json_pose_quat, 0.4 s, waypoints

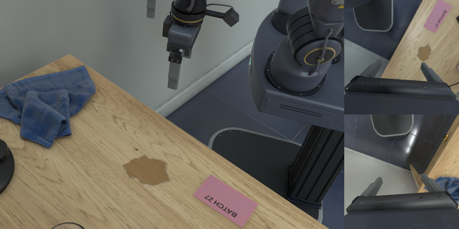R 474 70 935, 0 0 -100, 0 100 0, 110. L 339 364 958, 0 0 -100, 3 100 0, 110. Camera 236 1077 1499, 11 -71 -69, -96 -24 10
{"right": {"position": [0.474, 0.070, 0.935], "rotation": [0.000, 0.000, -1.000, 0.001], "gripper": 0.110}, "left": {"position": [0.339, 0.364, 0.958], "rotation": [0.002, -0.014, -1.000, 0.002], "gripper": 0.110}}

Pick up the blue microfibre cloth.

{"right": {"position": [0.475, 0.070, 0.934], "rotation": [0.000, 0.000, -1.000, 0.000]}, "left": {"position": [0.420, 0.379, 0.925], "rotation": [-0.001, -0.065, -0.998, 0.000], "gripper": 0.091}}
